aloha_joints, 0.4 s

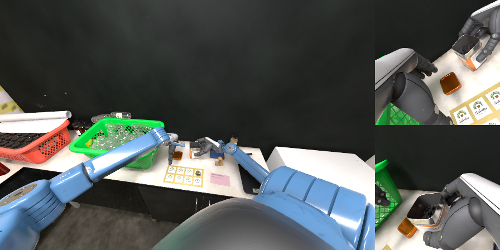R joints -20 38 18 99 88 -34 17, 626 -508 63, 43 75 -50, 87 -50 0, 67, tips 22 21 177, 30 110 178, 5 110 178, -18 108 173, -39 106 155. L joints 69 -1 -88 86 42 -63 47, 645 -328 138, 1 0 -100, -70 72 -1, 136, tips 22 16 175, 30 -146 178, 6 -149 178, -18 -150 173, -40 -147 146. Torso joints 440. Camera 126 -58 789, 64 -48 -59, -60 -80 0
[1.204, -0.021, -1.533, 1.496, 0.736, -1.106, 0.816, 1.00, 0.022, 0.016, 0.175, 0.030, -0.146, 0.178, 0.006, -0.149, 0.178, -0.018, -0.150, 0.173, -0.040, -0.147, 0.146, -0.345, 0.668, 0.314, 1.733, 1.543, -0.599, 0.305, 0.49, 0.022, 0.021, 0.177, 0.030, 0.110, 0.178, 0.005, 0.110, 0.178, -0.018, 0.108, 0.173, -0.039, 0.106, 0.155, 0.440]

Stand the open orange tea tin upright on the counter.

[1.205, -0.022, -1.533, 1.493, 0.741, -1.108, 0.813, 1.00, 0.022, 0.016, 0.175, 0.030, -0.149, 0.177, 0.006, -0.149, 0.178, -0.018, -0.150, 0.173, -0.040, -0.146, 0.146, -0.346, 0.669, 0.313, 1.732, 1.541, -0.600, 0.309, 0.51, 0.022, 0.020, 0.177, 0.030, 0.111, 0.178, 0.005, 0.111, 0.178, -0.018, 0.110, 0.173, -0.039, 0.107, 0.155, 0.440]
